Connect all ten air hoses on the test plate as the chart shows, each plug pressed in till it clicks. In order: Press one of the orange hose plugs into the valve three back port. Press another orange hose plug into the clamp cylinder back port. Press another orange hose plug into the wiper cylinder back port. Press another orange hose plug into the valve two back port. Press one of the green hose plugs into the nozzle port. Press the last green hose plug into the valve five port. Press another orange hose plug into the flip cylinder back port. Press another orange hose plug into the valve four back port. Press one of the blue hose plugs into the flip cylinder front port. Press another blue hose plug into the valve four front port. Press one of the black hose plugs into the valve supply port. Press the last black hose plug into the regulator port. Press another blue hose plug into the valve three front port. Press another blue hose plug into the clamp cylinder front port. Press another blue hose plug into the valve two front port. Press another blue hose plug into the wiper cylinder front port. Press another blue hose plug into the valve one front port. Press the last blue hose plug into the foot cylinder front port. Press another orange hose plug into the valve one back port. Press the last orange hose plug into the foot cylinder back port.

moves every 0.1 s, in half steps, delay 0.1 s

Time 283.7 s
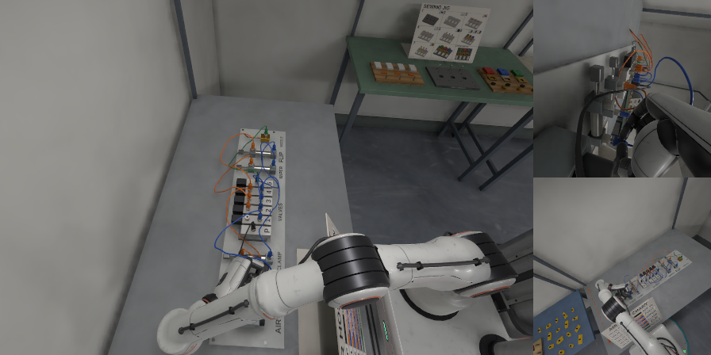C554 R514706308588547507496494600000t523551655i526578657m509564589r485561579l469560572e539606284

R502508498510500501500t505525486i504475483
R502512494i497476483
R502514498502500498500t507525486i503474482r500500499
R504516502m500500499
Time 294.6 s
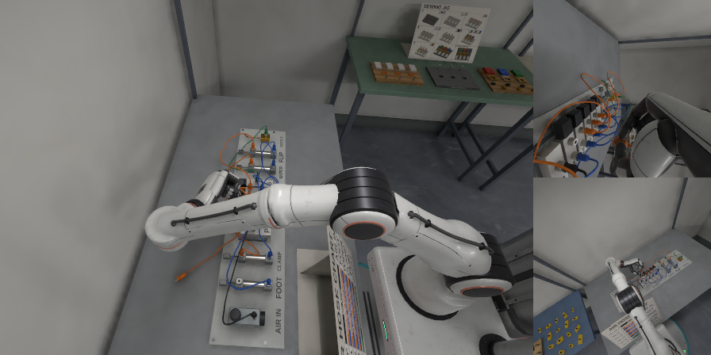C554 R494687363579558521479493598000t526550654i527577657m509564589r485561579l469559572e542597307

R520576503497500488500t502508497
R508556501t502509496i501492496
R502528498t502511495i502490494
R502508500498500502500t502512495i502489494
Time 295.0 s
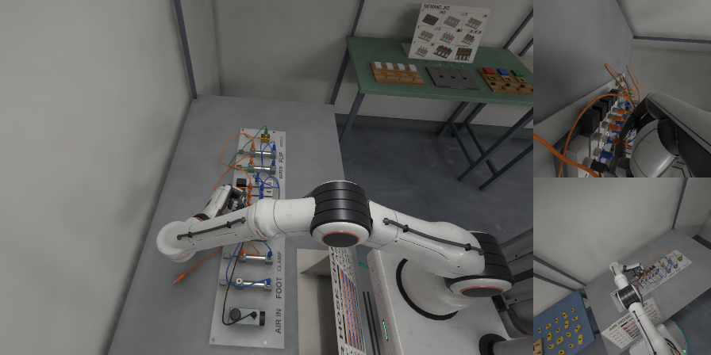C554 R497700363583553520479496598000t527550654i526578657m509564589r485561579l469559572e538605308

Rt502514494i503487493
Rt502509496i502491495
Rt501507497i501494496
Ri500493496
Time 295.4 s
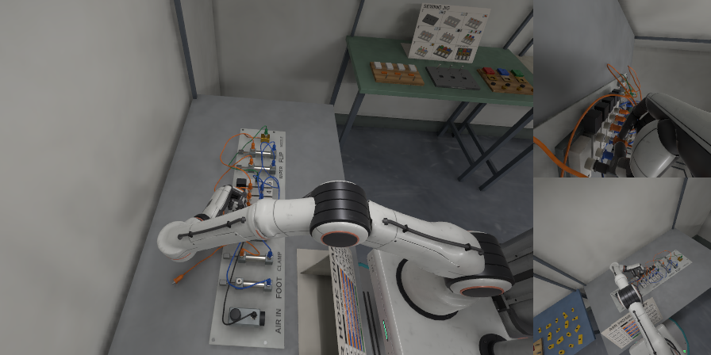C554 R496700364582553520479496598000t527550654i527578657m509564589r485561579l469559572e539605308

R502498498
R500500498
hold
R502498500
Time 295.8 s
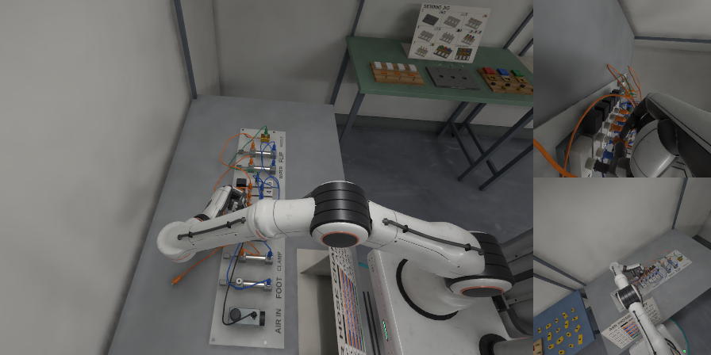C554 R496700363582553520479496598000t527550654i526578657m509564589r485561579l469559572e538605308

hold
hold
hold
hold
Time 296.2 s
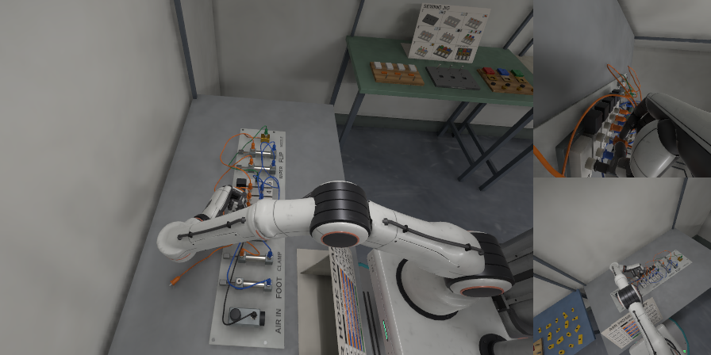C554 R496700363582553520479496598000t527550654i526578657m509564589r485561579l469559572e538605308

R502508500492500497500
R504516502484500495500
R504516502486500495500
R502510500t501508497i502492496
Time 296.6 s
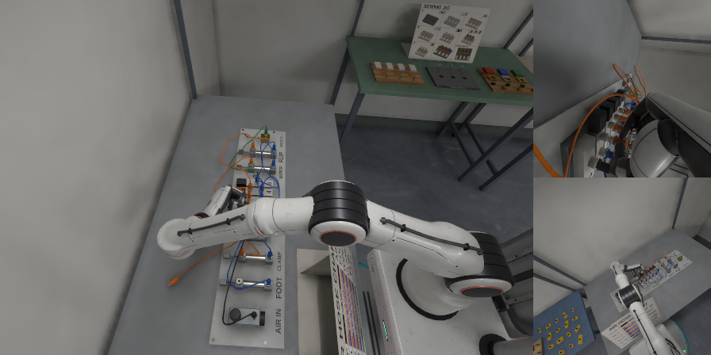C554 R497703363584552515479505598000t527550654i526578657m509564589r485561579l469559572e538607310

R502510498t500507497i501493496
R502510500
Rt501508497i501491496
Rt502509496i502490495
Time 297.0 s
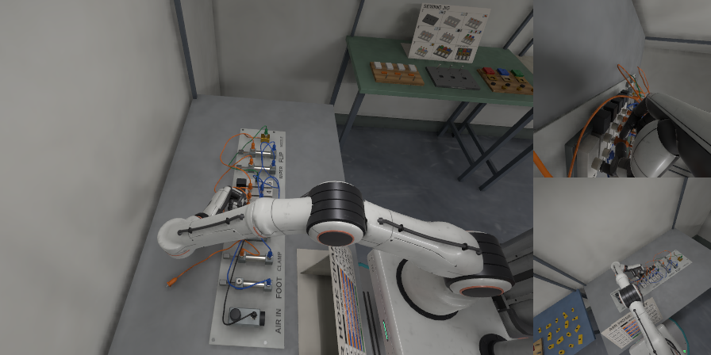C554 R496704363584552515479505598000t525551654i526578657m509564589r485561579l469559572e538608310

Rt503511495i502489494
Rt503512495i503487493
R504504498502500500500t503516493i503484491m500500501r500500501
R504506494512500503500t505523488i505477486
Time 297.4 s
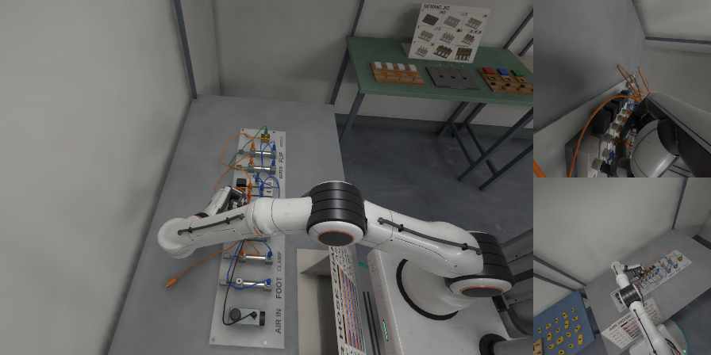C554 R496704364584553516479505598000t525551654i526578657m509564589r485561579l469559572e538608310

R503508490520500505500t505524487i505477485
R503512492514500503500t505525487i505476485r500501499
R504518496t505524487
R504522498t503524487i505475484m500500499
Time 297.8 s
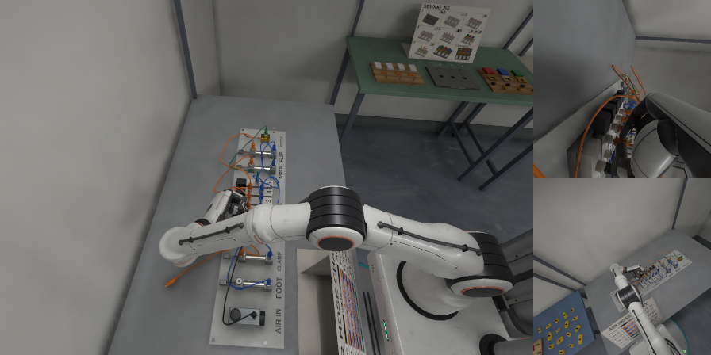C554 R496705363582553520479495598000t524552655i526578657m509564590r486561579l469559572e537609308

R504522498
hold
hold
hold
